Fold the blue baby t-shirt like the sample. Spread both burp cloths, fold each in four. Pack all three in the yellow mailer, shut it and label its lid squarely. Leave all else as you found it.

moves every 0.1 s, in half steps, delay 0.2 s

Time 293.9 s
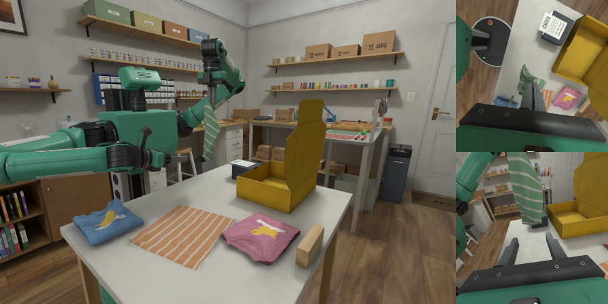C515 R457553449566520572574499432056e331542384 L485506485500600500591500458002e511479570

R513502502502510499497 L504498499500462500500
R514502504503510497500 L507496499500464500500
R514502504503510497500 L506496498500464500500
R512502505502510496500 L506496498500464500500e489486499
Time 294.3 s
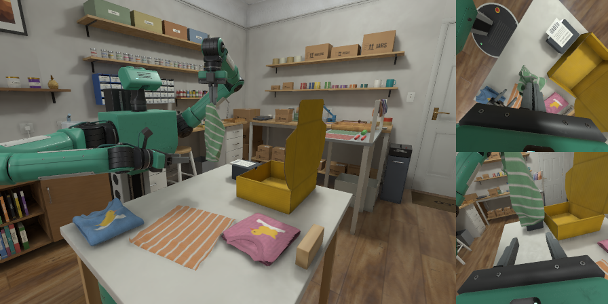C515 R459554449572518568569500427056e332543384 L486505485500600500598500480002e508476571

R512500505500510497500 L506498498499464498500
R512502505502510499500 L506496498499464498500
R514500504503510497497 L506496498500464500500
R515502505503510497500 L506496498500464500500
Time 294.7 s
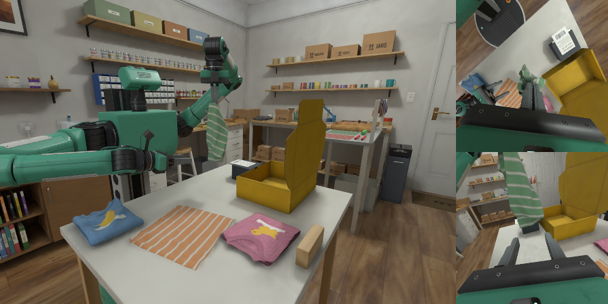C515 R462555450577515562563500422053e333543384 L488505483500600500599500510002e506473572

R514502507500510497500 L506496498500464500500e487488498
R514502509500508497500 L507496499500464500500
R515502511 L507496499500464500500
R519504513 L506498498500464500500
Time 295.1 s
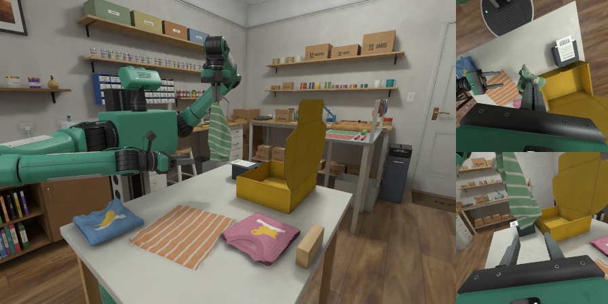C515 R465556450582513557557500418050e336542383 L489504482500600500593500536002e504471571

R520504514 L506498498500464500500
R520502517 L504496499499464498500e486486496
R521502519 L504496499499464498500
R523502520 L503496500500464500500
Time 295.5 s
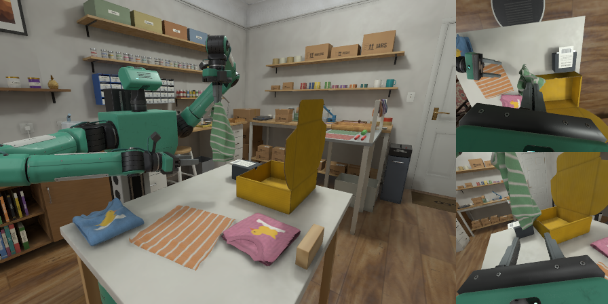C515 R469557452583512555556500417050e341542382 L491504481500600500580500559002e502470571

R523504520 L504498499500464500500
R523504520 L504498499500464500500
R521504521 L503496500500464500500e486488496
R520502520 L501496502500464500500
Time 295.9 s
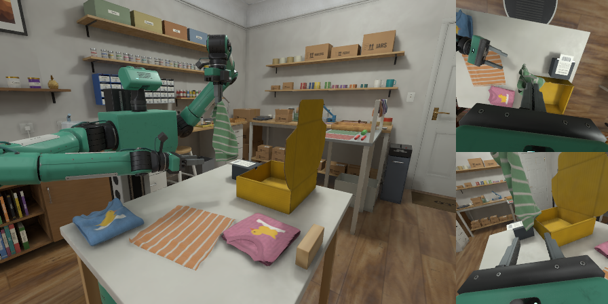C515 R473557456583512555556500417050e348540382 L491504481500600500565500576002e500467571

R517502517 L501496502500464500500
R515502514 L500498500500462500500
R513502512 L500500500500466500500
R509500511 L500498503499478498500e489490499
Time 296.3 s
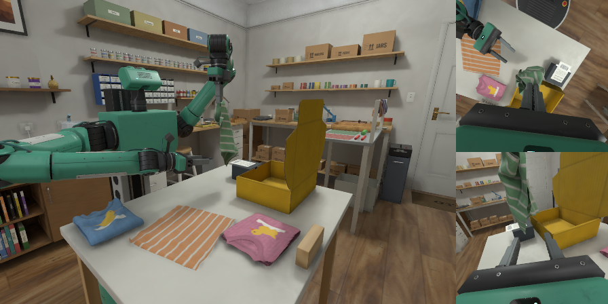C515 R478559460583512555556500417050e355539381 L492503480500600500539500592002e497465571

R504500507
R500498506
hold
hold
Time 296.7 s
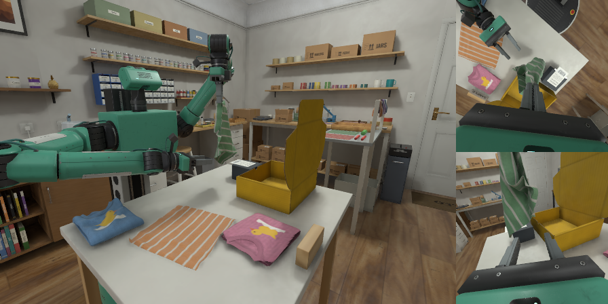C515 R481559461583512555556500417050e358538382 L493503480500600500523500597002e495463572

hold
hold
hold
hold
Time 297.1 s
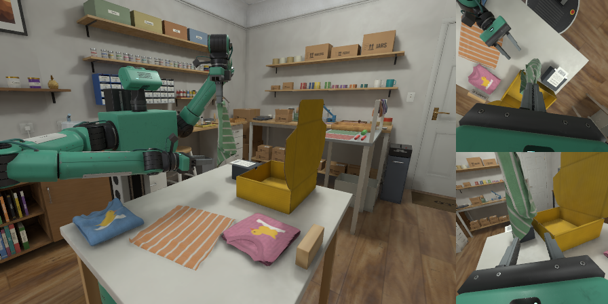C515 R481559461583512555556500417050e359538382 L493503480500600500523500597002e495463572

hold
hold
hold
hold
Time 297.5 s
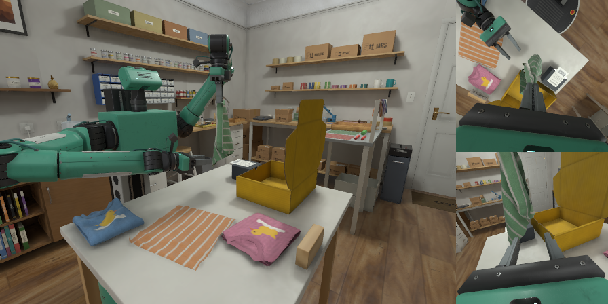C515 R481559461583512555556500417050e359538382 L493503480500600500523500597002e495463572

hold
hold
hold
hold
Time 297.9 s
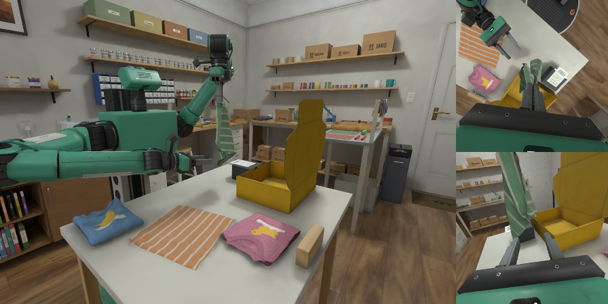C515 R481559461583512555556500417050e359538382 L493503480500600500523500597002e495463572

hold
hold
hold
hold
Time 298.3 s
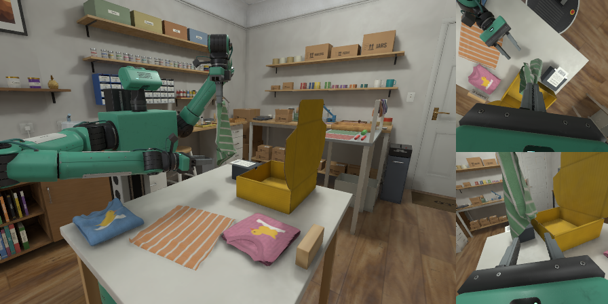C515 R481559461583512555556500417050e359538382 L493503480500600500523500597002e495463572

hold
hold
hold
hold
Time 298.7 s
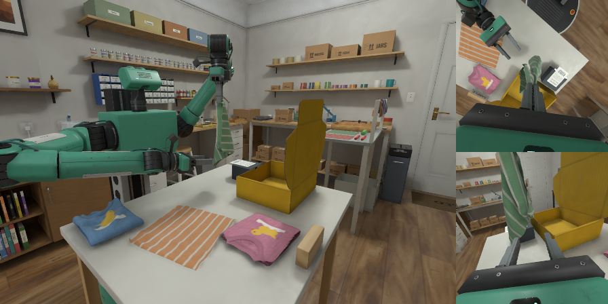C515 R481559461583512555556500417050e359538382 L493503480500600500523500597002e495463572

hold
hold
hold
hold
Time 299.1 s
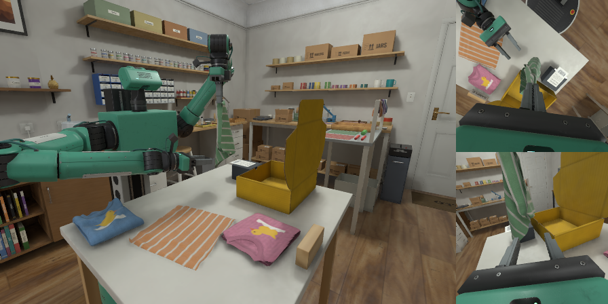C515 R481559461583512555556500417050e359538382 L493503480500600500523500597002e495463572

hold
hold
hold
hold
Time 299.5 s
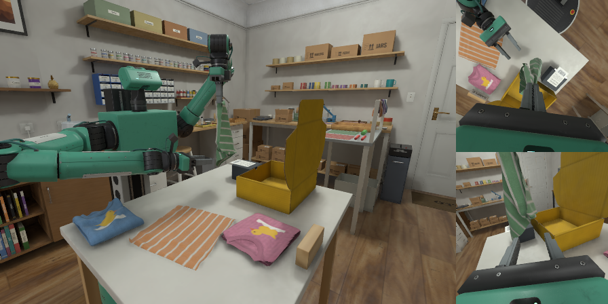C515 R481559461583512555556500417050e359538382 L493503480500600500523500597002e495463572

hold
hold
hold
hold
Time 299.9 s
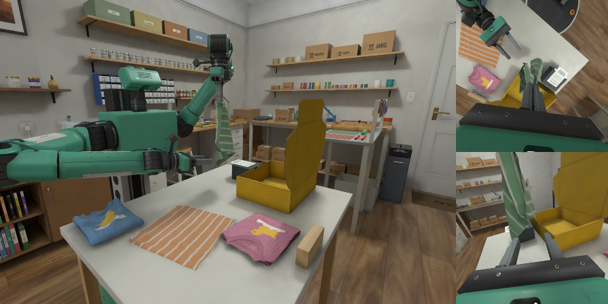C515 R481559461583512555556500417050e359538382 L493503480500600500523500597002e495463572

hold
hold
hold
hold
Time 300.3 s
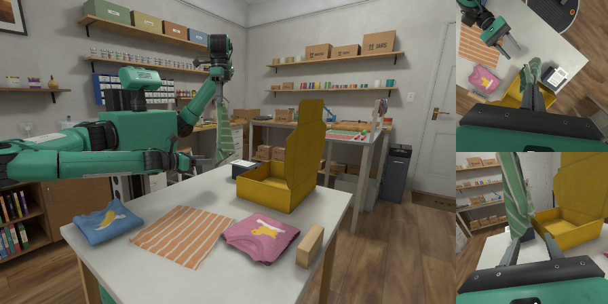C515 R481559461583512555556500417050e359538382 L493503480500600500523500597002e495463572

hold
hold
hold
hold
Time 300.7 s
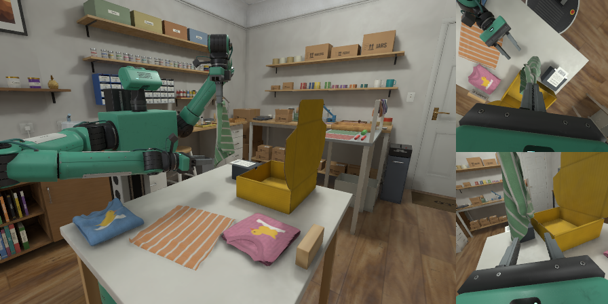C515 R481559461583512555556500417050e359538382 L493503480500600500523500597002e495463572

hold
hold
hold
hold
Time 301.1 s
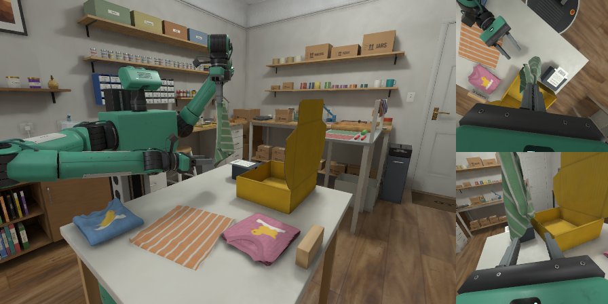C515 R481559461583512555556500417050e359538382 L493503480500600500523500597002e495463572

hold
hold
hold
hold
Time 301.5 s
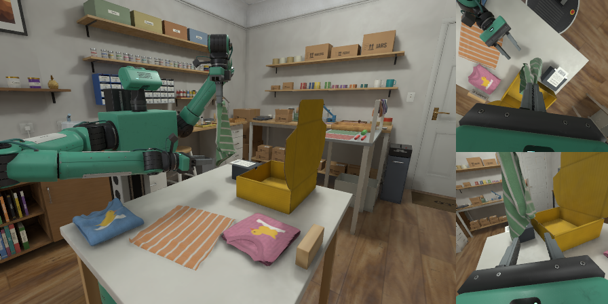C515 R481559461583512555556500417050e359538382 L493503480500600500523500597002e495463572

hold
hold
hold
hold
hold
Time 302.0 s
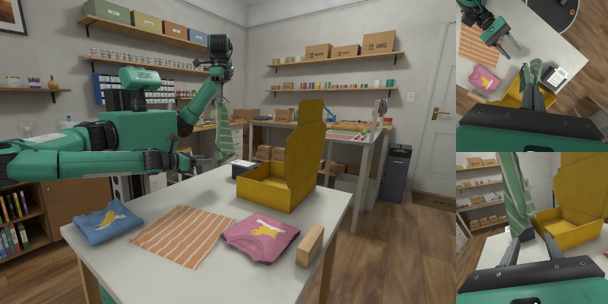C515 R481559461583512555556500417050e359538382 L493503480500600500523500597002e495463572

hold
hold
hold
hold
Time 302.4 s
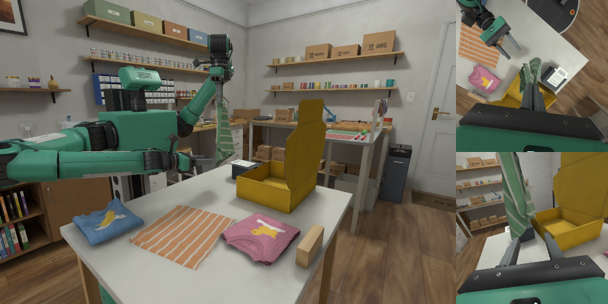C515 R481559461583512555556500417050e359538382 L493503480500600500523500597002e495463572

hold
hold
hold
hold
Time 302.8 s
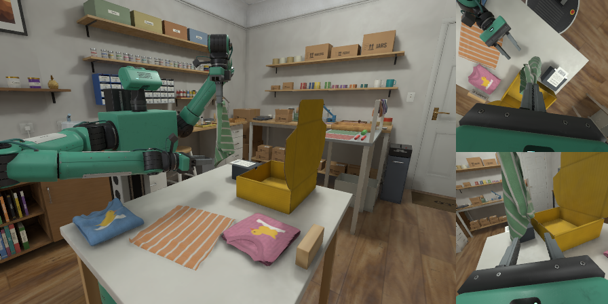C515 R481559461583512555556500417050e359538382 L493503480500600500523500597002e495463572

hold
R488494492498494501500 L498500504507512502500
R476490481497488503500 L498500504512526505500
R464486471497486505500 L498502501515532505500
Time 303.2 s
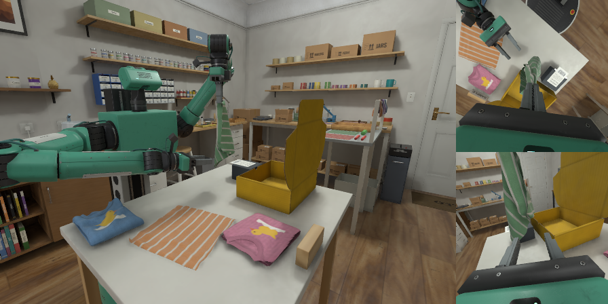C515 R480559461582512556556500417050e359538382 L493503480500600500524500597002e495463572

R458484467497486505500 L498502504515532505500
R456482467497486503500 L499502508515532505500
R453482464497486503500 L502500509515532505500e505510469
R453480464497486503500 L502502506515532505500e502508469
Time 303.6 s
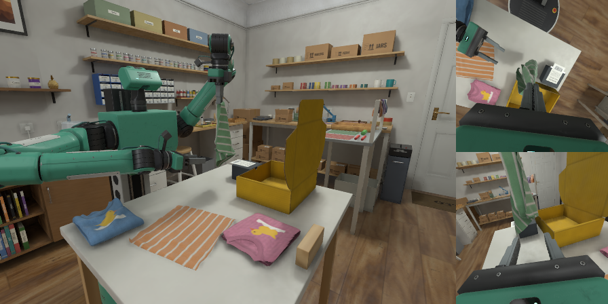C515 R473556455576516563564500423050e349541381 L492504480497599512546491588002e497465566

R453480464497486503500e454498505 L501502507515532505500e501506480
R457482466497486503500 L501502510515532505500
R461482470497486503500 L501502510515532505500
R469488477497486503500 L501504507515532505500e492504473
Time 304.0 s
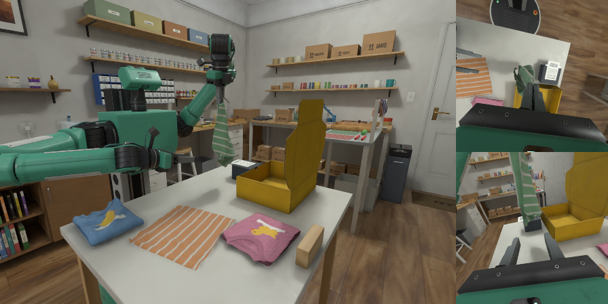C515 R463553447569519570571500430050e337543383 L493504481498597523565484574002e498467561

R477490483497488503500 L502502509515532505500e473486478
R488494492497492503500 L501502510515532505500e462474480
R496496501 L501500510514532504500e457472481
L504502510514532504500e459474480
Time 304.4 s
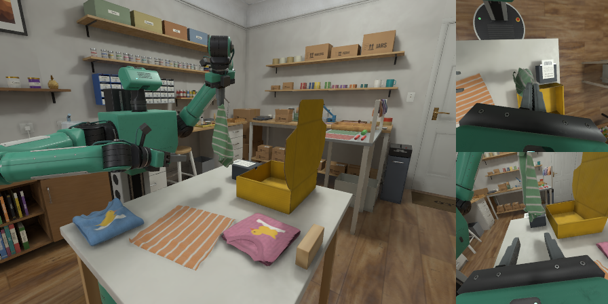C515 R457551441562521575577500436050e332542384 L493505483500594535582480554002e495466557

R500498503 L504502510514532504500e459478480
L502504509515532505500e462480480
L501504510515532505500e463484479
L501502510515532505500e467486481
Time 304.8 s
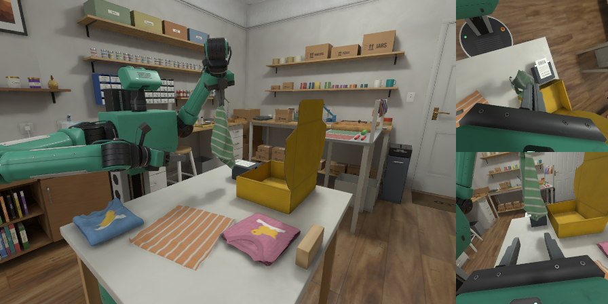C515 R457551441561522576578500437050e332542384 L494506484507590544592478531002e486460554

L502502509514532504500e471490482
L502502509514532504500e474490483
L502502509515532505500e478494484
L501500507515532505500e483496486
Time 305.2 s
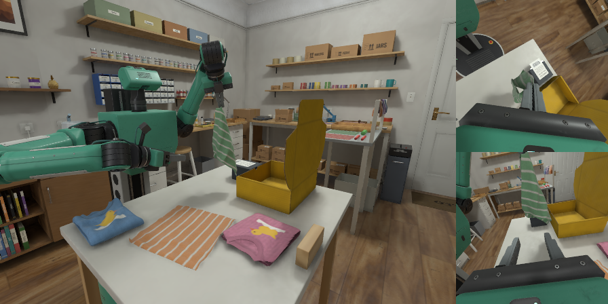C515 R457551441561522576578500437050e332542384 L494507485514585551598480506002e479457550

L501502507514532504500e487496488
L501502507514532504500e489498491
L501502507515532505500e492500491
L501500507515532505500e493500492
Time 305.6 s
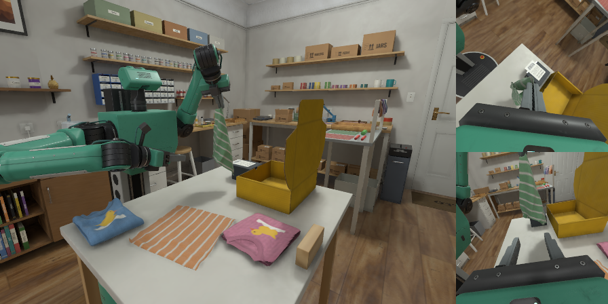C515 R457551441561522576578500437050e332542384 L495508486524579556597484481002e475455548

L501500507515532505500
L500500506514532507500e499500496
L500500506514532507500
L500500506514532504500
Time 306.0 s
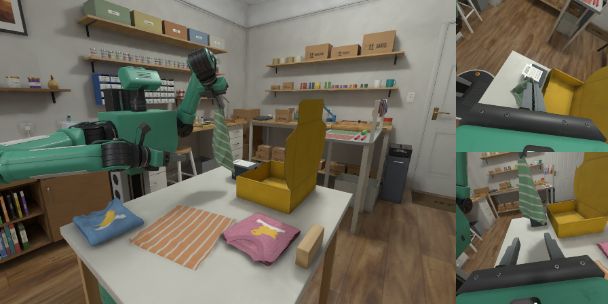C515 R457551441561522576578500437050e332542384 L495508487535574558590491457002e474455548

L501500504514530504500
L500500503508518503500
L500498503504506502500
hold
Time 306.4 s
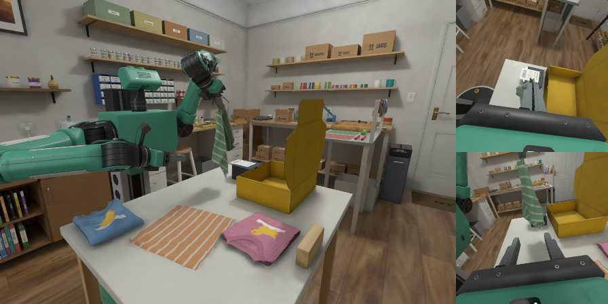C515 R457551441561522576578500437050e332542384 L495508487544570556579499439002e474455548

L500498503500500500500
hold
hold
hold
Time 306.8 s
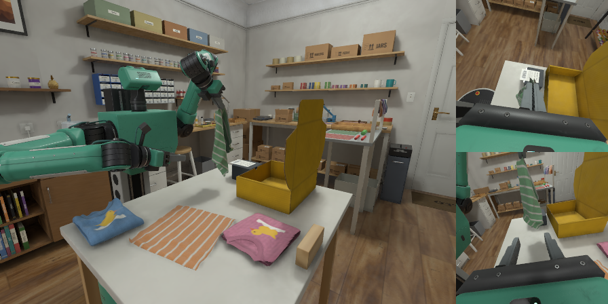C515 R457551441561522576578500437050e332542384 L495508487545569556578500438002e474455548

hold
hold
hold
hold
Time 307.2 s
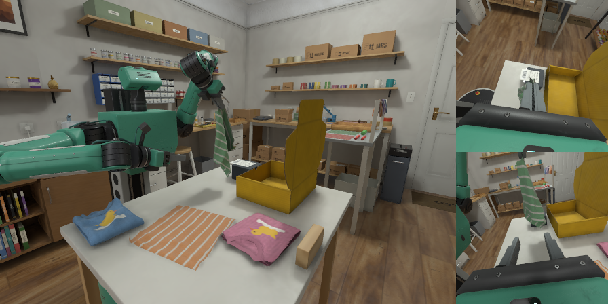C515 R457551441561522576578500437050e332542384 L495508487545569556578500438002e474455548

hold
hold
hold
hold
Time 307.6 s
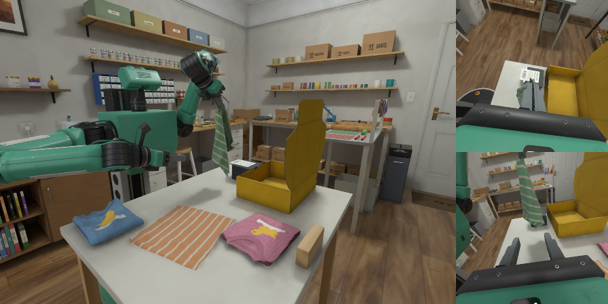C515 R457551441561522576578500437050e332542384 L495508487545569556578500438002e474455548

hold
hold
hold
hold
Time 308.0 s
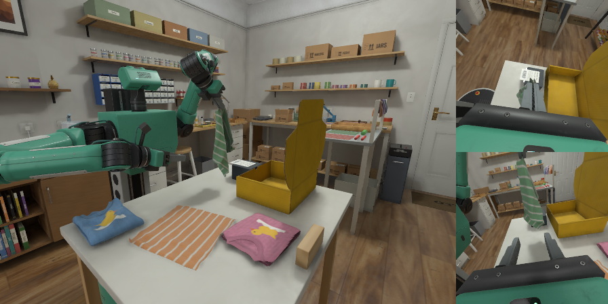C515 R457551441561522576578500437050e332542384 L495508487545569556578500438002e474455548

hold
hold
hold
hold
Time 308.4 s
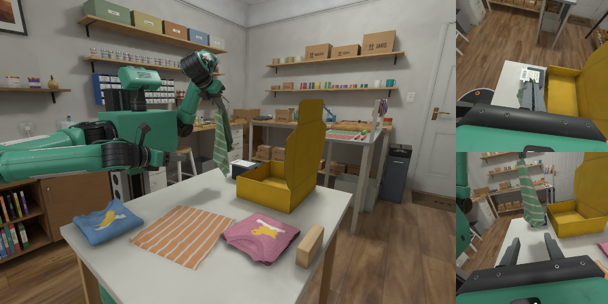C515 R457551441561522576578500437050e332542384 L495508487545569556578500438002e474455548

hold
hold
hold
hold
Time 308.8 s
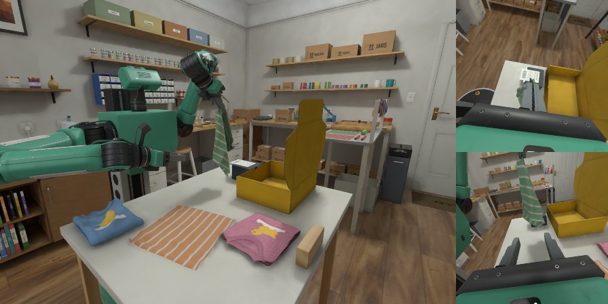C515 R457551441561522576578500437050e332542384 L495508487545569556578500438002e474455548

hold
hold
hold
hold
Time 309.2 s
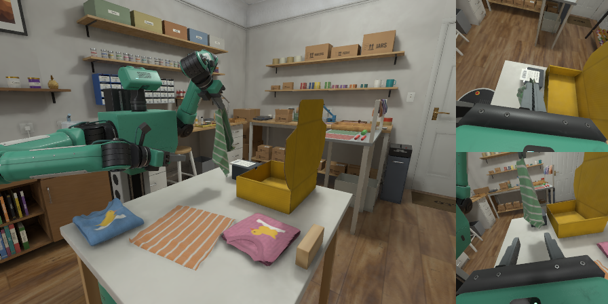C515 R457551441561522576578500437050e332542384 L495508487545569556578500438002e474455548

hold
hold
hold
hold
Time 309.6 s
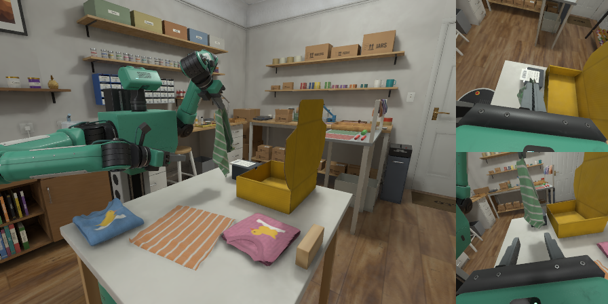C515 R457551441561522576578500437050e332542384 L495508487545569556578500438002e474455548

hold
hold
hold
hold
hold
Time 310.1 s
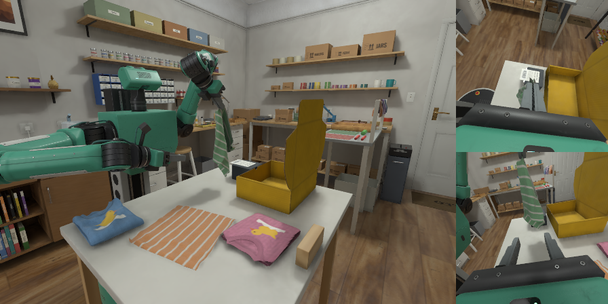C515 R457551441561522576578500437050e332542384 L495508487545569556578500438002e474455548

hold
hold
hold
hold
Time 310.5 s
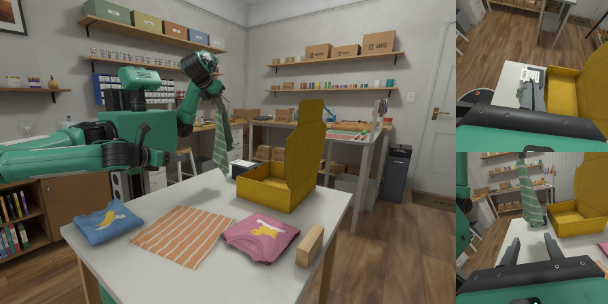C515 R457551441561522576578500437050e332542384 L495508487545569556578500438002e474455548

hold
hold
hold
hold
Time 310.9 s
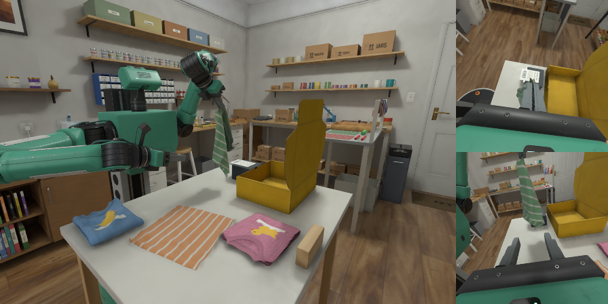C515 R457551441561522576578500437050e332542384 L495508487545569556578500438002e474455548

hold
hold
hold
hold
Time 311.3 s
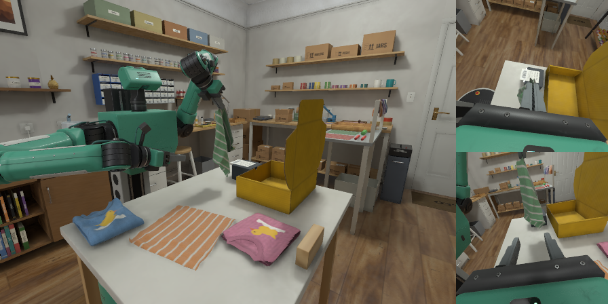C515 R457551441561522576578500437050e332542384 L495508487545569556578500438002e474455548

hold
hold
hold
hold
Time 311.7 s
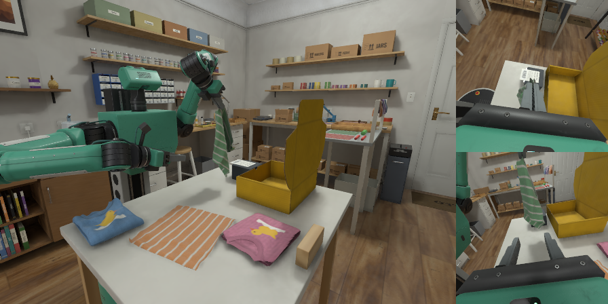C515 R457551441561522576578500437050e332542384 L495508487545569556578500438002e474455548

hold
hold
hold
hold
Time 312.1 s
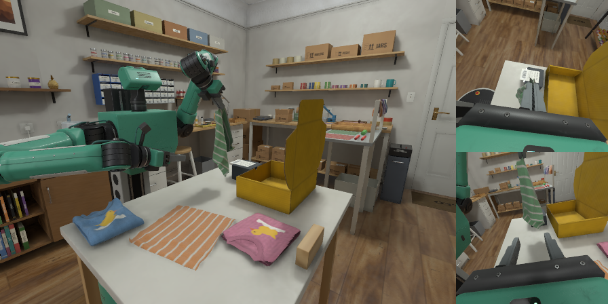C515 R457551441561522576578500437050e332542384 L495508487545569556578500438002e474455548

R502500506502500499500 L500500503500516500500e497496508
R506502510 L501500502500530500500
R507502515503500497500 L501498502498536501500
R507504515 L503498500498534501500
R507506515503500497500 L502498499500534500500e507496523
